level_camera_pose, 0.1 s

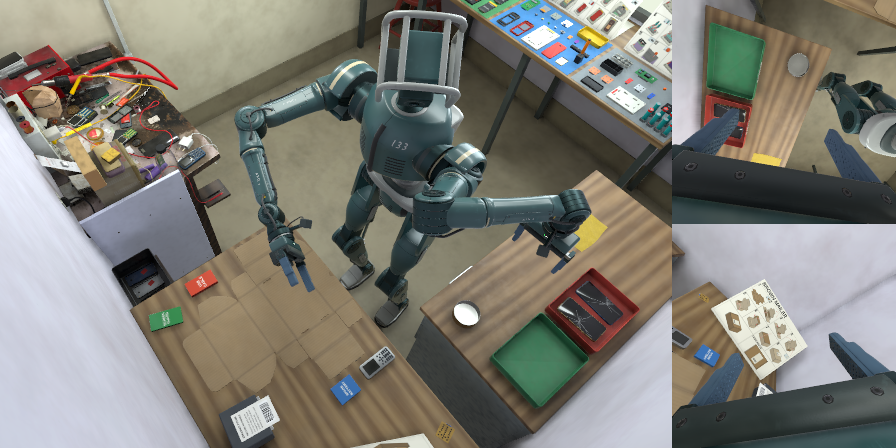R -63 1149 513, 42 12 -90, -31 -91 -27, 110. L 525 1074 571, 0 100 0, -66 0 75, 110. Base. Camera 1503, 2 86 52, 100 -2 0
R484787378542512410469409473110 L631769393500600500434500575110 B500500500

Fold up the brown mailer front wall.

R475805380523527406424445466110
